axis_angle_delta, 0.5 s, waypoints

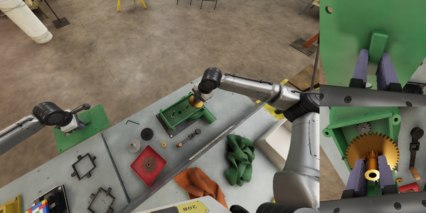R 482 -285 214, 0 0 -100, -92 -39 0, 21. L 446 382 194, 0 0 -100, -92 -38 0, 18. Base. Camera 220 -11 754, 42 -8 -90, -18 -98 0

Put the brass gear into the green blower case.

right position: 0.3 3.7 -2.9; rotation: 0.89 -0.19 0.41 0.2; gripper: 0.0
left position: 0.1 0.0 0.2; rotation: 0.36 -0.22 0.91 0.1; gripper: 0.0
base: 0.0 0.0 0.0
